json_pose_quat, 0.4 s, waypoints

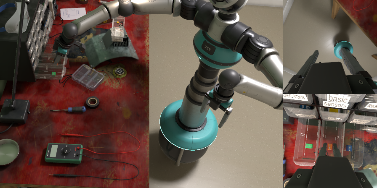R 550 -517 93, 29 -29 -91, -70 -71 0, 21. L 331 230 246, 0 0 -100, 0 -100 0, 80. Camera 1071 483 1274, -47 -39 -79, -72 69 8
{"right": {"position": [0.550, -0.517, 0.093], "rotation": [0.081, 0.904, -0.372, 0.192], "gripper": 0.021}, "left": {"position": [0.331, 0.230, 0.246], "rotation": [0.002, 1.000, 0.000, 0.000], "gripper": 0.080}}

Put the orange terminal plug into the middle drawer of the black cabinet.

{"right": {"position": [0.547, -0.514, 0.106]}}
